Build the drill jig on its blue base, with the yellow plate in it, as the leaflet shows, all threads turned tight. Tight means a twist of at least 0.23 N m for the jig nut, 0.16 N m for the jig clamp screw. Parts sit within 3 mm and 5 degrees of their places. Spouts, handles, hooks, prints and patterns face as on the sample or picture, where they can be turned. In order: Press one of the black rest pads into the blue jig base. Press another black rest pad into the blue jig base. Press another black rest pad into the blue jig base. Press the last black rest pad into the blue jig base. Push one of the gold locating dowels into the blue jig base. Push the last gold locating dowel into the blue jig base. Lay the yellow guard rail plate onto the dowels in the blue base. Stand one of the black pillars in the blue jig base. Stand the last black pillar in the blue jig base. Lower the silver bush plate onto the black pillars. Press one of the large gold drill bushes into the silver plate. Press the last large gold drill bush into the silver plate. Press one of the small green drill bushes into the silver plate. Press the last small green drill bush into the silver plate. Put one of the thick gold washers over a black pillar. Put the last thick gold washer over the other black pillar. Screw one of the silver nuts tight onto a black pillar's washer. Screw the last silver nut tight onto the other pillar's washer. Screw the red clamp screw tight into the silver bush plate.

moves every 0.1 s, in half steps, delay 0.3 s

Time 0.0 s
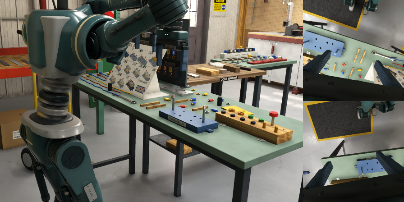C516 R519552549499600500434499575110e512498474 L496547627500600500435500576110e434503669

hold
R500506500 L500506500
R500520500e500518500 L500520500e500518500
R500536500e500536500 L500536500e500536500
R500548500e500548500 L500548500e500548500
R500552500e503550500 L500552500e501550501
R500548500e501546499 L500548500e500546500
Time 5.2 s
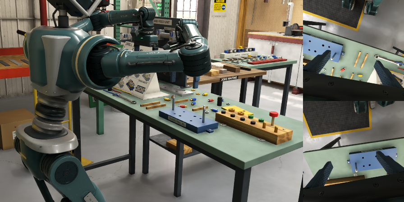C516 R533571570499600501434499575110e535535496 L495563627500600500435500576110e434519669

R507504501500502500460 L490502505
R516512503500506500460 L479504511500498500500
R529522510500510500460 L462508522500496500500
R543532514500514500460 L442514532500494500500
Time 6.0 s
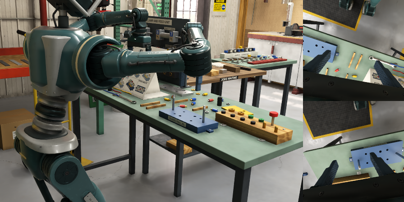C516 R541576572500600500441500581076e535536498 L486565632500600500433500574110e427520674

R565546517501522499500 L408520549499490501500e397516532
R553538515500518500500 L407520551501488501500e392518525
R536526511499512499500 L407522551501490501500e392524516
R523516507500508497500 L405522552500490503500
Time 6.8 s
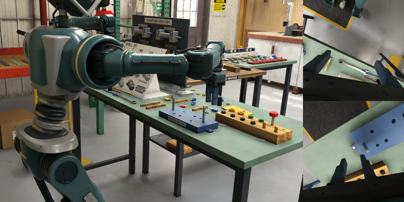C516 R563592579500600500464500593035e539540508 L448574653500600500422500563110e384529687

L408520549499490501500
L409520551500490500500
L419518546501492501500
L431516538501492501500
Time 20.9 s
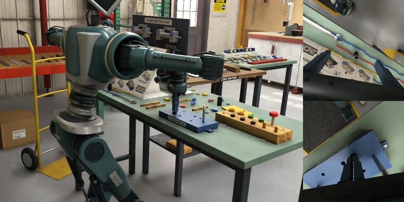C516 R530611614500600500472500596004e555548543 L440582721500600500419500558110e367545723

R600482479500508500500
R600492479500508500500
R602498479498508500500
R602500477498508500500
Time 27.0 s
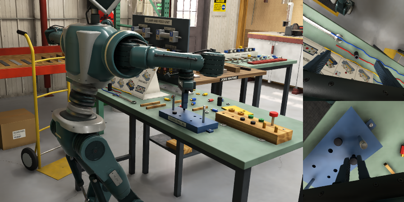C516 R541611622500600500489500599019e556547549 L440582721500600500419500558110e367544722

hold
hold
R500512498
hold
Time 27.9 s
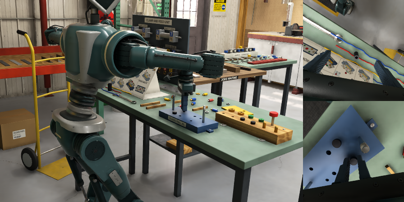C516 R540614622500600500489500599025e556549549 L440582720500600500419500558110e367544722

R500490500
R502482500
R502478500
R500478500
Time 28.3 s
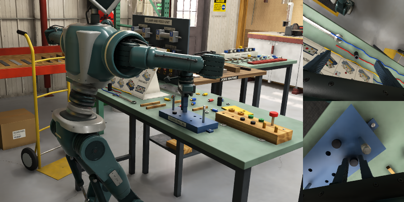C516 R541614622500600500489500599027e556549549 L440582720500600500419500558110e367544722

hold
R500496500
hold
R500500500500500500481
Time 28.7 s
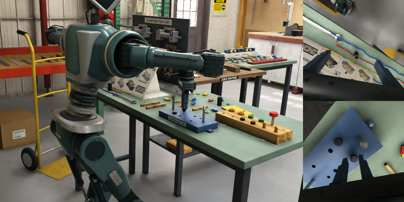C516 R541610622500600501489499599027e556548549 L440582720500600500419500558110e367544722

hold
hold
hold
hold
hold
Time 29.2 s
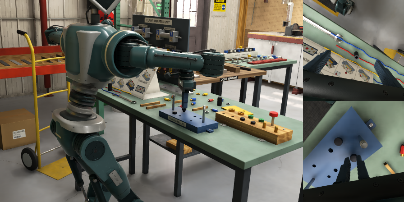C516 R541610622500600500489499599012e556547549 L440582720500600500419500558110e367544722

R500504500
R500512500
R500524500
R500534500
R500544500
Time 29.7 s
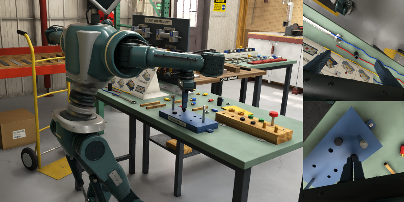C516 R541610622500600500489499599005e556547549 L440582720500600500419500558110e367544722

R500544500
R500540500
hold
hold
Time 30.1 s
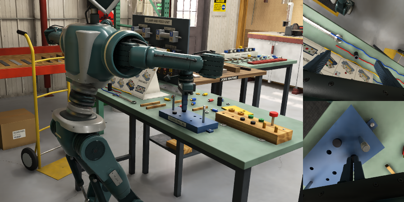C516 R541613622500600501489499599005e556549549 L440582720500600500419500558110e367544722

R500530500
R500518500
R502494500e501492496
R508468497e499478492 Le500502500
R530446486500502500500
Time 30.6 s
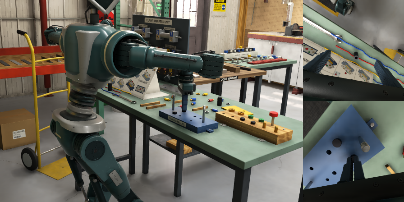C516 R541613622500600501489499599005e556549549 L440582720500600500419500558110e367544722

R554442471500506500529
R576460458500508500500
R587478453500508500500
R592486450500508500500
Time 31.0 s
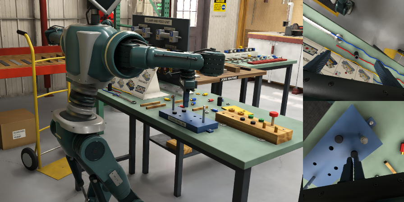C516 R543607621500600500489500599005e556546547 L440582721500600500419500558110e367545723

R592488450500508500500
R592488450498508498500
R592488450498508498500
R589488451498506500500
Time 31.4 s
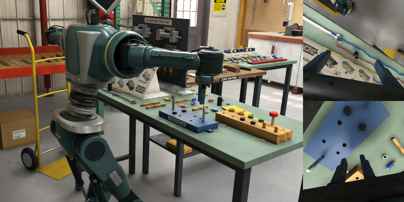C516 R560601612499600501495499600034e552544537 L440582720500600500419500558110e367544723

R590490449500508500500
R589494451500508498500
R587500453498508498500
R569518465e504500513
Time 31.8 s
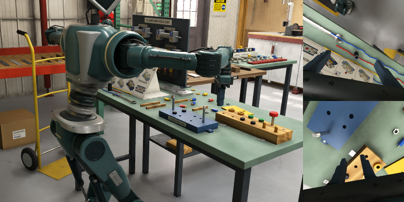C516 R579598602499600500500500600034e550544533 L440582720500600500419500558110e367544722

R548536476500504500500e504502513
R524538487
R509528495
R500516500
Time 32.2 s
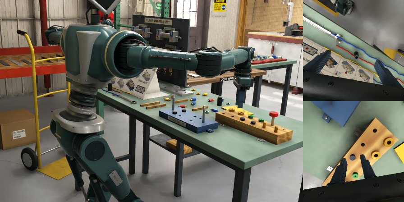C516 R597599593500600500505500600034e551544534 L440582720500600500419500558110e367544722

hold
hold
hold
R500508500
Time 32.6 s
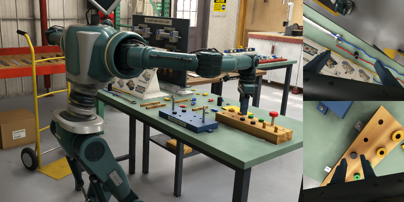C516 R600605591499600501507499600034e551545534 L440582720500600500419500558110e367545723

R500516500
R500528500
R502532500
R500526500
R500516500
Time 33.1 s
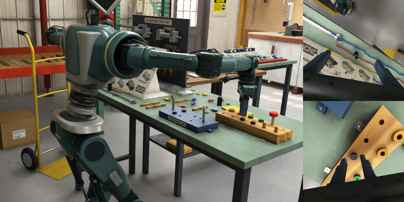C516 R600606591500600500507500600034e551545534 L440582720500600500419500558110e367545723

hold
R500502500
R500500502500500500466
hold
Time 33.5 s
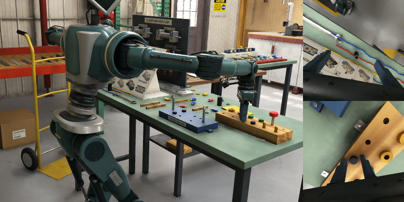C516 R600612591500600501507500600034e551547535 L440582720500600500419500558110e367545723

R500500500
hold
hold
hold
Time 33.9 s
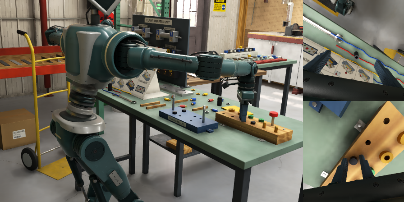C516 R600612592500600500507500600025e551547535 L440582720500600500419500558110e367545723

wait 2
R500490500
R500478500
R498464502
R492454501
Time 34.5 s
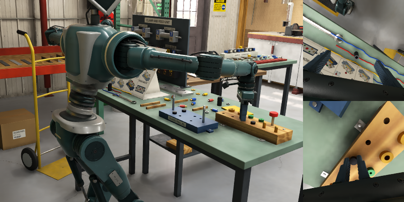C516 R600612591500600500507500600018e551547535 L440582720500600500419500558110e367545723

R474444501
R449440501
R425448502
R409458502
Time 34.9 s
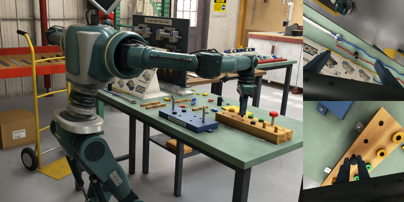C516 R599604592500600501507500600018e551545534 L440582720500600500419500558110e367545723

R401466503
R399468503
R399470503
R397474502
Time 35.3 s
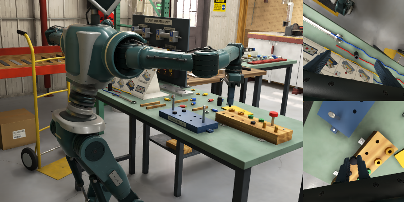C516 R583593592500600500507500600018e547543527 L440582720500600500419500558110e367545723

R399492503
R401514503
R419548501
R441574502
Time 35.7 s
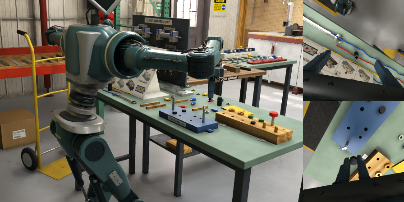C516 R561588592500600500506500600018e542542520 L440582720500600500419500558110e367545723

R470582500
R488576500
R496554499e500504498
R500534500e502500500
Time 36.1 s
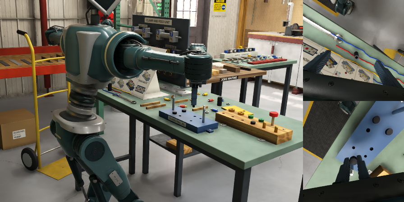C516 R546599592500600500507501600018e540544517 L440582720500600500419500558110e367545723

R502514500e502500500
hold
R500500500
hold
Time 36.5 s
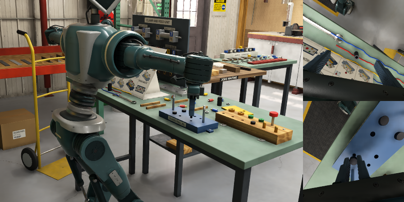C516 R546609592499600500507500600018e540546518 L440582720500600500419500558110e367544722

hold
R500506500502500498500
R500514502
R500518502
R500518502
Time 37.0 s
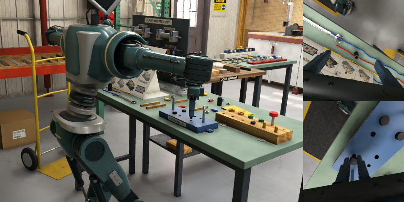C516 R546609592499600500507500600018e540546518 L440582720500600500419500558110e367545723

R500514500
R500514500
hold
hold
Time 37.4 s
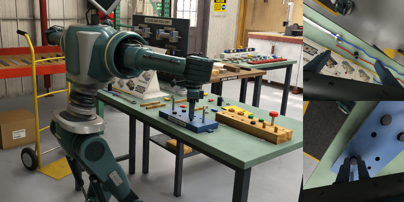C516 R546612592500600501507499600018e540547518 L440582720500600500419500558110e367545723

hold
R500512498500500502510
R500512498500500502508
R500510500
hold
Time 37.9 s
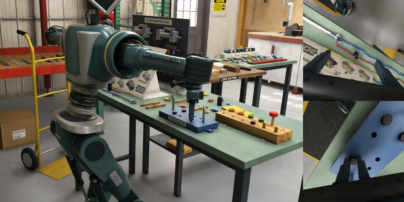C516 R546613592501600501507499600018e540547518 L440582720500600500419500558110e367545723

R498492500
R500484500
R500480500
R502478500
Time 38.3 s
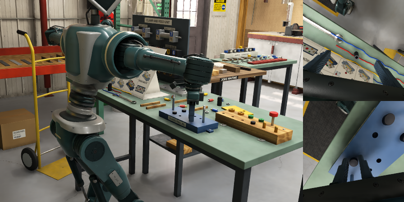C516 R546614592500600501507499600026e540547518 L440582720500600500419500558110e367545723

R502484500
R500492500
R500498500
hold
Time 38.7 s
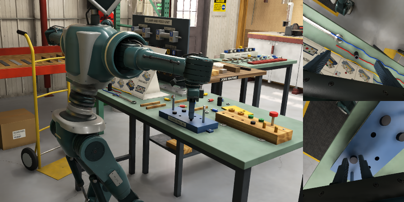C516 R546611592500600501507499600026e540547517 L440582720500600500419500558110e367545723

R500500500500500500481
R500500500
hold
hold
hold
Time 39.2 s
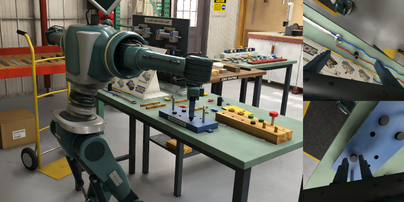C516 R546610592500600501507499600026e540546517 L440582720500600500419500558110e367545723

hold
R500502500
R500508500
R500516500
R500524500
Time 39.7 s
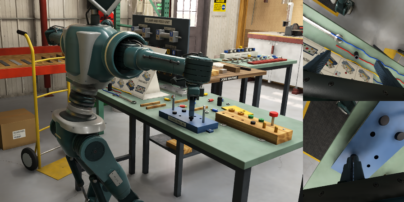C516 R546610592500600501507499600004e540546517 L440582720500600500419500558110e367545723

R500532500
R500540500
R500540498
R500538498
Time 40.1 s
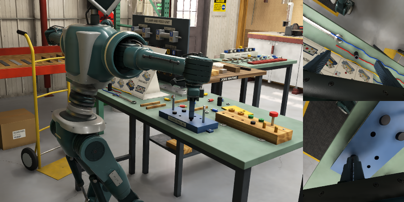C516 R546611592500600501507499600004e540547517 L440582720500600500419500558110e367545723

R500540498
hold
R500540498500500502500
hold
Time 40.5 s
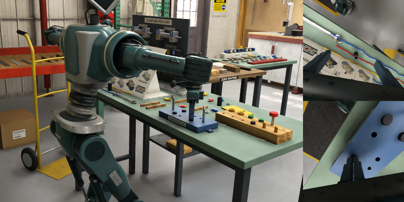C516 R546613592501600501507499600004e540547518 L440582720500600500419500558110e367545723

hold
R500528500
R500514500
R500486500
R502454500
R510416499
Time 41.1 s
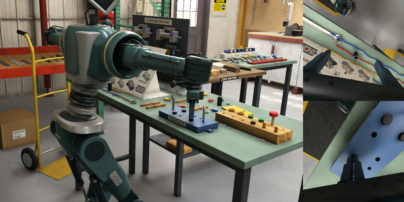C516 R546613592501600501507499600004e540547518 L440582720500600500419500558110e367545722

R521400495500502500500
R548408490500504500500
R573432486500506500530e500482502
R595462481500508500500e503486508
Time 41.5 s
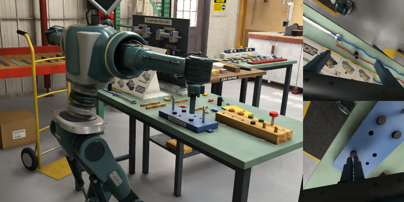C516 R547604592500600501507499600004e540546517 L440582720500600500419500558110e367545723

R606490480498508500500
R610508478498508500500
R610516476498510500500
R608520476498510500500
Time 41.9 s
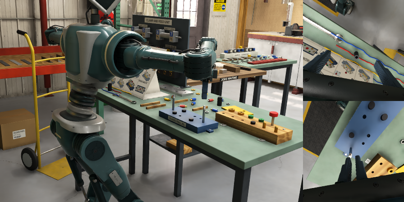C516 R560589590500600501511499599016e540542517 L440582720500600500419500558110e367544723

R610522476498508500500
R610524478500508498500
R606528480500508498500
R585542483498506498500
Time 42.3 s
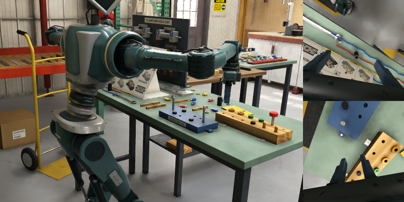C516 R583591585499600500517500599034e543543522 L440582720500600500419500558110e367545723

R560554488498504498500
R531550492
R510536497
R502520500
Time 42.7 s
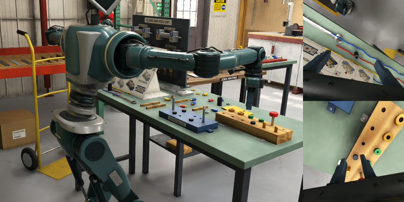C516 R604597581499600501522500597034e549544530 L440582720500600500419500558110e367545723

hold
hold
hold
R500508500e502496500
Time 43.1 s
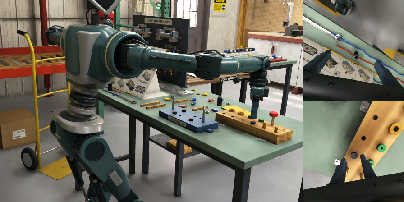C516 R608605581500600500523500597034e550546533 L440582720500600500419500558110e367545723

R500518500e502498502
R502526502
R502532502
R500526500
R500518500
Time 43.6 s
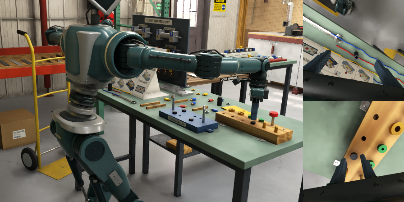C516 R608607581500600500523500597034e550546533 L440582720500600500419500558110e367545723

hold
hold
R500500500500500500466
hold
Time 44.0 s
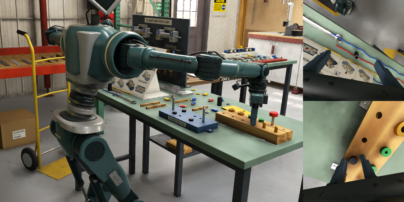C516 R608612581500600500523500597034e551547533 L440582720500600500419500558110e367545723

hold
hold
hold
hold
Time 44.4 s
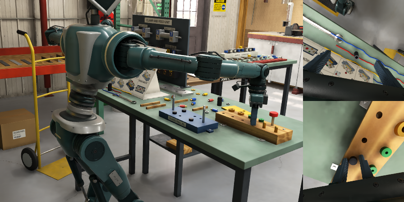C516 R608612581500600500523500597024e551547534 L440582720500600500419500558110e367545723

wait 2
R500490500
R500478500
R498464500
R492456503
R470450512
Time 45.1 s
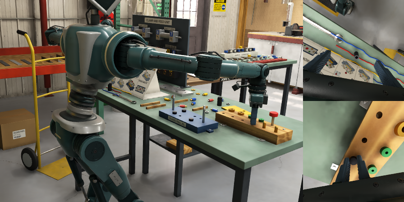C516 R608611581500600500523500597018e551547534 L440582720500600500419500558110e367545723

R446452523
R421468532
R408484538
R402494539
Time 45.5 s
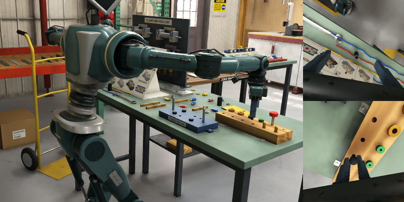C516 R606603582500600500523500597018e550545532 L440582720500600500419500558110e367545723

R402496539
R400496541
R402498539e495494495
R402508539e500496498
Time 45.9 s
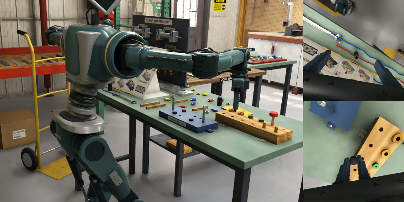C516 R588598589501600500523500597018e546544526 L440582720500600500419500558110e367545723

R410520536e505500507
R432540529
R457552516
R481548508502500500500
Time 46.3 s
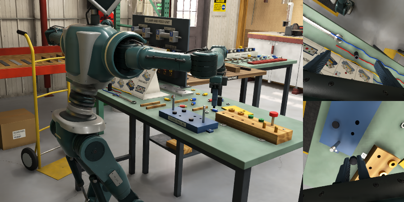C516 R567598597500600500523500597018e545543525 L440582720500600500419500558110e367545723

R494532503
R498516500
hold
hold
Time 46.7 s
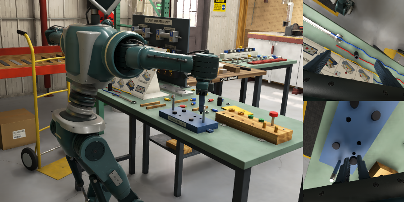C516 R557607601500600500523500597018e547546526 L440582720500600500419500558110e367545723

hold
R502506502
R504514503
R502518502
R500516500
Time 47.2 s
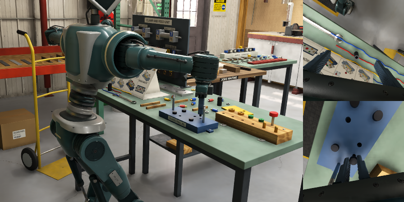C516 R557609601500600500523500597018e547546526 L440582720500600500419500558110e367545723

R500514500
R500514500
hold
hold
